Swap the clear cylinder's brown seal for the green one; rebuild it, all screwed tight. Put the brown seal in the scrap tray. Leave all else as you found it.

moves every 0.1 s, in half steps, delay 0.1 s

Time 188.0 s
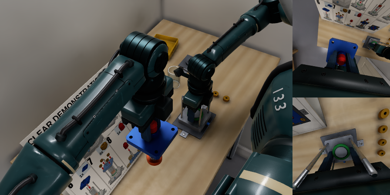C549 R531689391500600500557500582052e589613434 L496623332500600500557500582027e456578269

R500510500
R500500500
hold
hold
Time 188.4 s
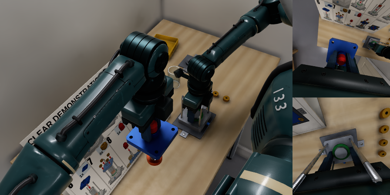C549 R531690391500600500557500582052e589614434 L496623332500600500557500582027e456578269

hold
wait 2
R500498500500500500514
R500494500
R502472499
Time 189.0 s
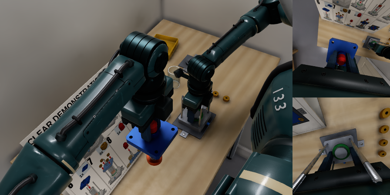C549 R531689391500600500557500582062e589614434 L496623332500600500557500582027e456578269

R502444499
R500418500
R503400505
R522394527
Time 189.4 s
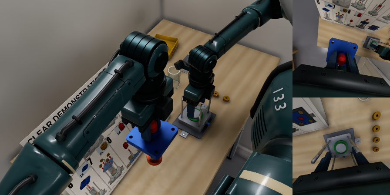C549 R531675391500600500557500582066e591606436 L496623332500600500557500582027e456578269

R539400556e569440519
R550438594e599456513
R543476625e602476504
R507496630e556488500
